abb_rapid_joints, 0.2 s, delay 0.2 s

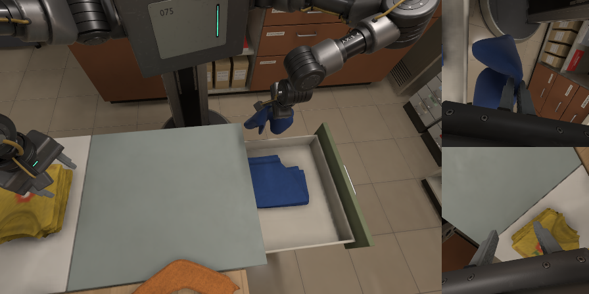R joints 140 56 -128 117 -84 26 -82, 429 -417 1022, -1 0 -100, 71 -70 0, 64. L joints 105 28 -114 130 -71 24 84, 318 221 865, -41 11 -90, -88 22 43, 7. Torso joints 656. Base. Camera 719 -149 1523, -42 19 -89, 36 93 3
T_ROB_R: MoveAbsJ [140.2,55.6,-127.7,116.6,-84.1,26.1,-82.5], vmax, fine, tool0;
T_ROB_R: g_MoveTo 63.6;
T_ROB_L: MoveAbsJ [104.7,28.0,-114.4,130.0,-71.1,24.1,84.4], vmax, fine, tool0;
T_ROB_L: g_MoveTo 7.2;
Set_torso [655.8];
Set_base [0.0,0.0,0.0];

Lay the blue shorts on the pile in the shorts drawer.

T_ROB_R: MoveAbsJ [140.2,55.7,-127.8,116.6,-84.1,26.1,-82.5], vmax, fine, tool0;
T_ROB_L: MoveAbsJ [100.6,27.1,-116.1,127.2,-70.9,21.8,82.3], vmax, fine, tool0;
T_ROB_L: g_MoveTo 4.6;
